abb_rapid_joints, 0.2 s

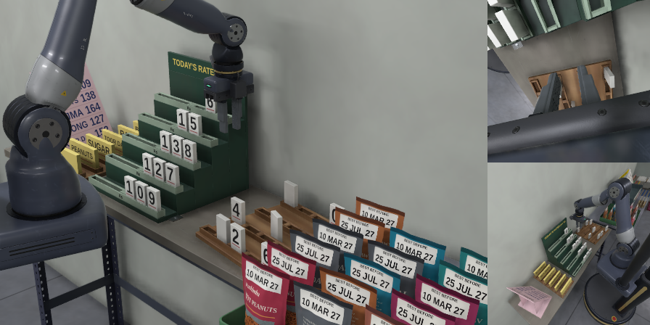R joints -5 31 88 0 61 -98, 503 42 209, 0 0 -100, 97 23 0, 27. Torso joints 498. Base. Camera -165 -1448 762, 40 84 -37, 90 -43 -2
MoveAbsJ [-5.2,31.1,87.6,0.3,61.1,-98.3], vmax, fine, tool0;
g_MoveTo 26.8;
Set_torso [498.3];
Set_base [0.0,0.0,0.0];

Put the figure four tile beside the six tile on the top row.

MoveAbsJ [-0.5,32.7,92.9,-0.1,54.0,-101.9], vmax, fine, tool0;
Set_base [0.0,-0.1,0.0];
